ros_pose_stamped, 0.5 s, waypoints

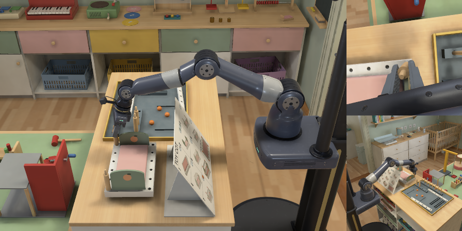R 787 -6 115, 33 6 -94, 17 -99 0, 19. Base. Camera 509 1391 1196, 1 -81 -58, -100 0 -2
pose: {position: {x: 0.7873, y: -0.0058, z: 0.1151}, orientation: {x: -0.982, y: -0.082, z: -0.168, w: 0.014}}
gripper: {position: 0.0192}
base: {forward: 0.0000, left: 0.0000, turn_left: 0.000}

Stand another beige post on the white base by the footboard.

pose: {position: {x: 0.7872, y: -0.0061, z: 0.1080}, orientation: {x: -0.982, y: -0.081, z: -0.168, w: 0.013}}
gripper: {position: 0.0000}
base: {forward: 0.0000, left: -0.0001, turn_left: 0.000}
